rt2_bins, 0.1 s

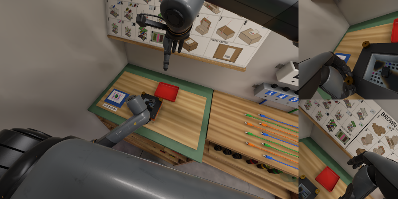R 502 50 454, 0 0 -100, 100 0 0, 96, tips 17 -13 122, 29 106 123, 6 107 125, -18 107 121. L 433 206 103, 0 -1 -100, -71 -70 1, 19, tips 17 -29 123, 25 -63 124, 6 -64 124, -14 -42 56. Base. Head 16 56. Camera 118 20 715, 54 15 -83, 28 -96 0

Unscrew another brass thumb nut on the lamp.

0 128 128 128 128 128 128 0 128 128 128 128 128 128 128 128 128 128 128 128 128 128 128 128 128 128 244 127 132 129 128 126 128 128 126 129 128 128 128 128 128 128 128 128
